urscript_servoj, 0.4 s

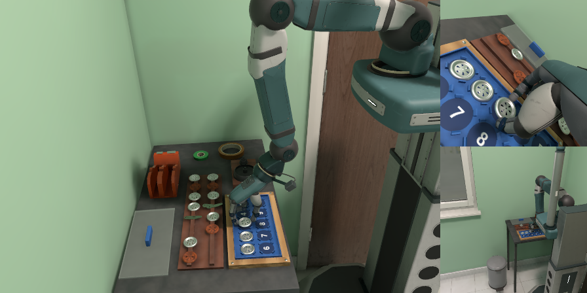R joints -12 72 121 -50 4, 462 100 854, 1 4 -100, 99 15 2, 20, tips 15 22 124, 15 70 126, 6 44 66. Torso joints 858. Base. Camera 510 860 1550, 1 -86 -51, -100 3 -6
servoj([-0.2016, 1.2496, 2.1042, -0.8784, 0.0623])
rq_move(201)
set_thumb([0.015, 0.022, 0.124])
set_index([0.015, 0.070, 0.126])
set_middle([0.006, 0.044, 0.066])
set_torso([0.858])
set_base([0.000, 0.000, 0.0000])

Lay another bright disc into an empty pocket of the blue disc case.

servoj([-0.2021, 1.2439, 2.1109, -0.8796, 0.0628])
rq_move(175)
set_thumb([0.015, 0.014, 0.124])
set_index([0.015, 0.079, 0.126])
set_middle([0.006, 0.044, 0.068])
